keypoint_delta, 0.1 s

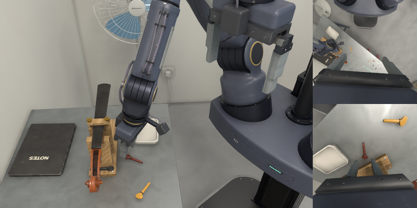R -92 646 582, -22 98 2, -42 -7 -91, 38. L 135 267 416, 0 100 0, 63 0 -78, 110. Camera 687, -1 63 77, 100 1 0

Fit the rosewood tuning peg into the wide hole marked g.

R498508499496499492504500508 L500500500
